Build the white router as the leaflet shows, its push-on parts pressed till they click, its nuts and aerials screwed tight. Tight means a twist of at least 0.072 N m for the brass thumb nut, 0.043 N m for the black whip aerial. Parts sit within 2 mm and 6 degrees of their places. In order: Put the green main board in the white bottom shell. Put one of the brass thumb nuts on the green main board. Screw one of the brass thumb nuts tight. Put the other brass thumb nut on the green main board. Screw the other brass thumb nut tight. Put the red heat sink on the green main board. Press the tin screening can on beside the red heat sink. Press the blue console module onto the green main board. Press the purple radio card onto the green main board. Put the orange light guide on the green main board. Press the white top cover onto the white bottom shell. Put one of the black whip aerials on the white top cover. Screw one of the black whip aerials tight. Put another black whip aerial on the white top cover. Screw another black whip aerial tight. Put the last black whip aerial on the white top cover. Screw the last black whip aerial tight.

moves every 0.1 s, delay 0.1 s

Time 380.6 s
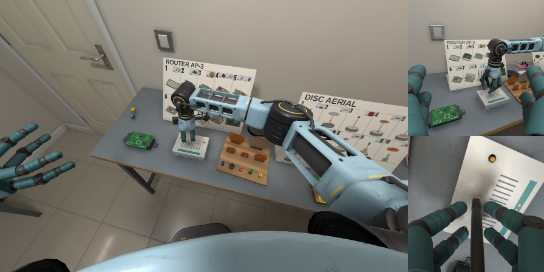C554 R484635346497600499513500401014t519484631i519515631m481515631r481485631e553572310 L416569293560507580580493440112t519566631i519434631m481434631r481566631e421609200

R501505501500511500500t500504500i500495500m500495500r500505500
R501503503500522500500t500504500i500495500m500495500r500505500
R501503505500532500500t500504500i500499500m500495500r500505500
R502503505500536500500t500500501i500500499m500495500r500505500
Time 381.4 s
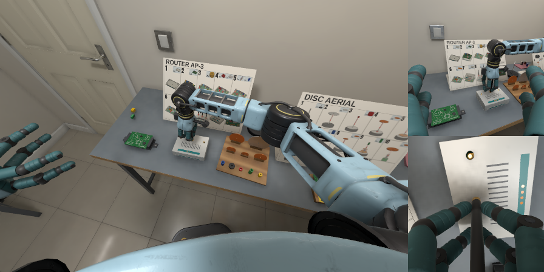C554 R484636349497600501457500410006t519490630i519512631m481506630r481494630e551573310 L416569294560507580580493440112t519566631i519434631m481434631r481566631e421610200

R505503505501539500500t500526484i500460470m500464471r500536471
R505503505501539501500
R505502505501539501500m500466472r500534472
R506502505501538501500
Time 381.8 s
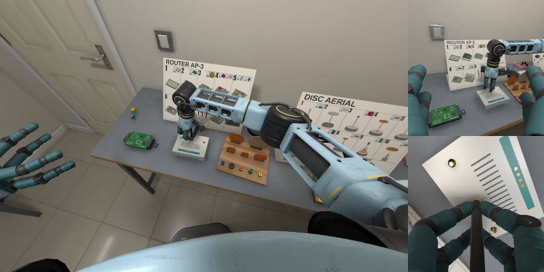C554 R485636350498600502425500434004t519491630i519511631m481505630r481495630e552574310 L416569294560507580580493440112t519566631i519434631m481434631r481566631e421610200

R506502504500538500500
R507503503500539500500
R507503503501539500500
R507502503501539500500
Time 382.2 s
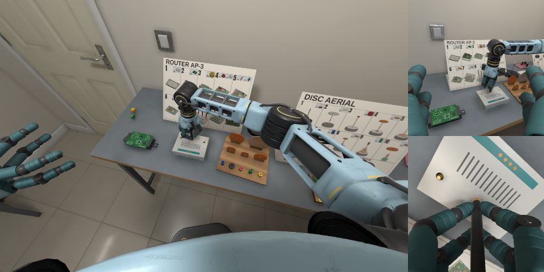C554 R487636351499600502405500469003t518491630i519510631m481505630r481495629e552575310 L416569294560507580580493440112t519566631i519434631m481434631r481566631e421610200

R507502503501539500500
R507502502501538500500
R506502502502528500500
R505502501502517500500
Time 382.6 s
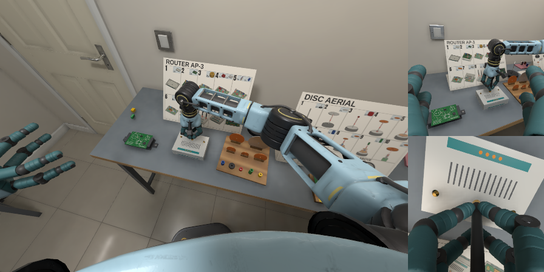C554 R488636351500600501400500506001t518492629i519509630m481505630r481495629e553576310 L416569294560507580580493440112t519566631i519434631m481434631r481566631e421610200

hold
hold
Rt500521487
hold
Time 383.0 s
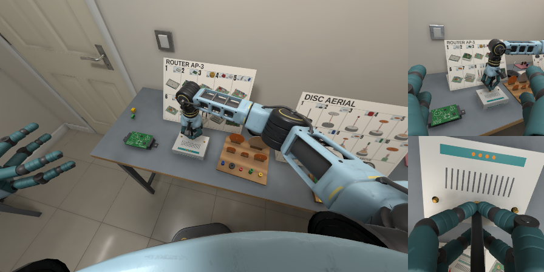C554 R489636351500600501401500513000t519494629i519508630m481505630r481495630e553576310 L416569294560507580580493440112t519566631i519434631m481434631r481566631e421610200

Rt499516492i500470480m500472481r500528481
Rt500506498i500489495m500490495r500510495
Rt500499500i500501500m500501500r500499500
Rt500497500i500503500m500503500r500497500
Rt500495500i500504500m500505500r500495500
Rt499488501i500509499m500511500r500489500
Rt499486502i500509500m500511501r500489501
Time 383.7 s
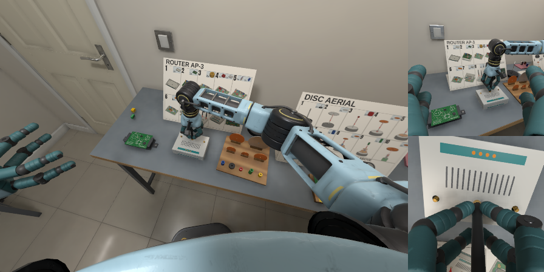C554 R489636351500600502401500513008t520489629i519513631m481509630r481491630e553576310 L416569294560507580580493440112t519566631i519434631m481434631r481566631e421609200

Rt499492502m500509501r500491501
Rt500498501i500503501
hold
R501502500501501500500t500501500i500499500r500498500
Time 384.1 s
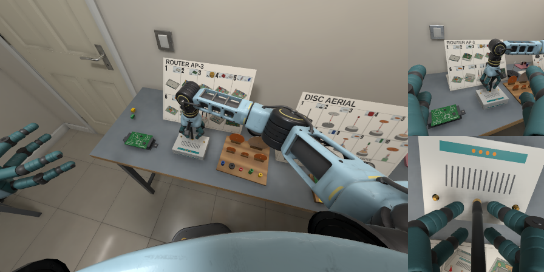C554 R489635352500600503401500513025t519479631i519521631m481519631r481481631e554576309 L416569294560507580580493440112t519566631i519434631m481434631r481566631e421610200

R502499499501503500500m500501500
R502497499501502500500t500501500i500497500m500498500r500501500
R499496499500484500500i500499500m500499500r500501500
R495497499500462500500i500499500m500499500
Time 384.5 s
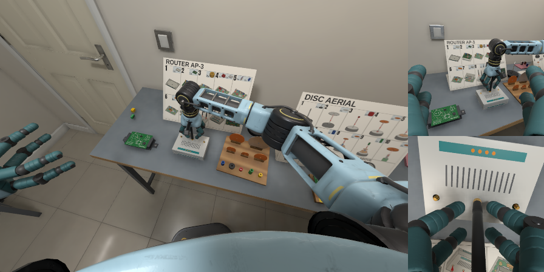C554 R489635351501600503401500512023t519480631i519519631m481518631r481481631e554576309 L416569293560507580580493440112t519566631i519434631m481434631r481566631e421609200

R492497498500444501500m500501500
R491498496500435501500
R492499495500432501500
R492499493501430500500
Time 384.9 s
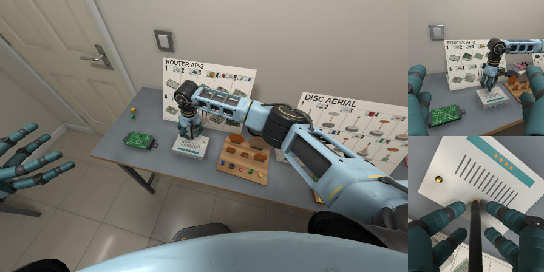C554 R486635351498600502413499451022t519481631i519519631m481519631r481481631e553574310 L416569293560507580580493440112t519566631i519434631m481434631r481566631e421609200

R494499492501430500500
R495499490501429500500
R497500489500430500500
R499500489500433500500i500498500m500499500
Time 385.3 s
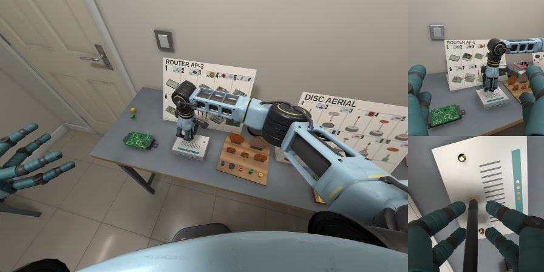C554 R484634348497600501469500405022t519481631i519519631m481519631r481481631e552572310 L416569293560507580580493440112t519566631i519434631m481434631r481566631e421609200

R500501491500450500500t500504499i500493498m500494498r500506498
R501502495t500505500i500495500m500495500r500504500
R501504497i500495500r500504500
R501505499500498500500t500499501i500496501m500497501r500503501
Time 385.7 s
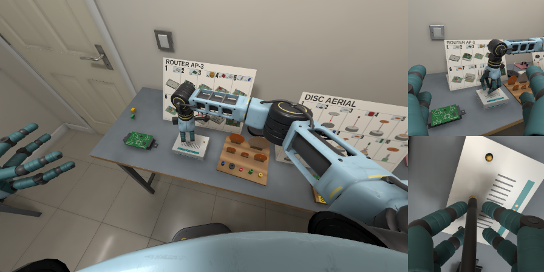C554 R484635346497600500512500401014t519484631i519514631m481515631r481485630e553571311 L416569293560507580580493440112t519566631i519434631m481434631r481566631e421609200

R501504500500510500500t500498500i500496500m500496500r500503500
R501503502500522500500i500495500m500495500r500504500
R502503504500532500500i500495500m500495500r500504500
R502503505500537500500i500495500m500495500r500504500
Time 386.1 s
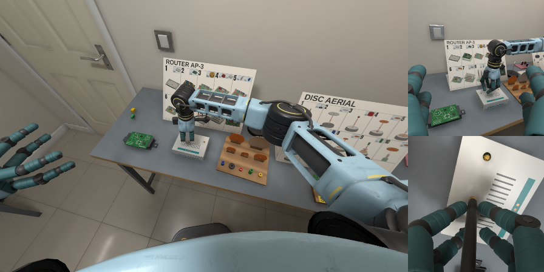C554 R484636347497600500496500400011t519482631i519509631m481510631r481489631e552572311 L416569293560507580580493440112t519566631i519434631m481434631r481566631e421610200

R503503505500538501500i500495500m500495500r500504500
R503503505500539501500i500500499m500495500r500504500
R504503506500539501500i500500499r500504500
R504502506500539500500t500501500i500497499r500501500
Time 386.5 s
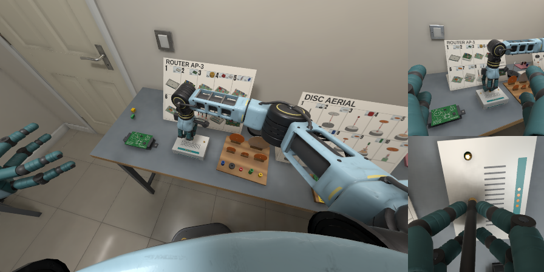C554 R484636349497600501457500410010t519482631i519508631m481506631r481492631e552573311 L416569294560507580580493440112t519566631i519434631m481434631r481566631e421610200

R505502505500539500500t500512495i500480490m500483490r500516491
R506502504500539501500t500522489i500467478m500469478r500530479
R506502504500539501500t500526485i500460468m500463468r500537470
R507502504501539501500m500464470e502509497
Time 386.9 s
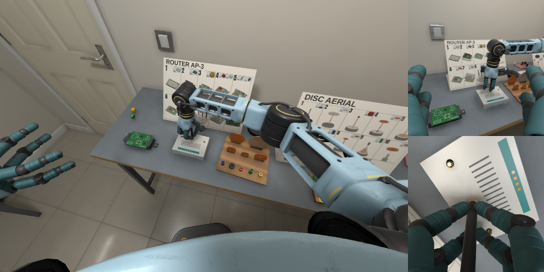C554 R485636350498600502425500434003t519487629i519505630m481504630r481494630e552573310 L416569294560507580580493440112t519566631i519434631m481434631r481566631e421609200

R507502504501539501500t500524487i500462469e502508497
R508502504501539501500t500523488
R508502503501539501500i500464470
R508502503501539501500
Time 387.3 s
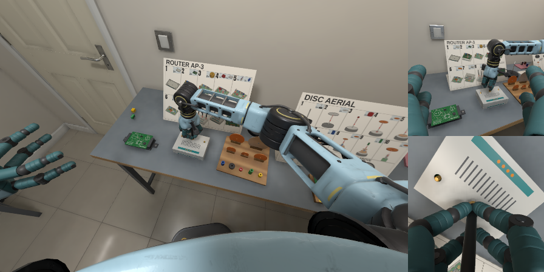C554 R487636351499600502405500469000t519491627i519499628m481504630r481494630e552576310 L416570294560507580580493440112t519566631i519434631m481434631r481566631e421610200

R508502502501539500500i500469473m500464470r500536471
R508502501501537500500t499520489
R507502501501528501500t499498504i500505503m500501501r500502501
hold
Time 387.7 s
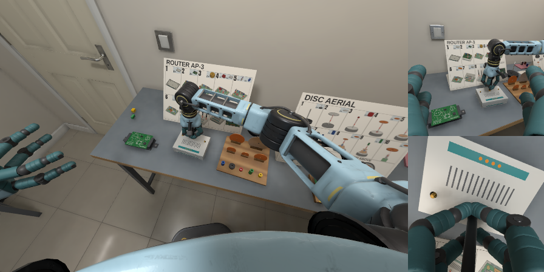C554 R489636351501600502400501507000t519490629i519500629m481504630r481494630e553576309 L416570294560507580580493440112t519566631i519434631m481434631r481566631e422610200

R504502500m500500501
Rt500504501
Rt500506500
R503502499501501501500t500506499
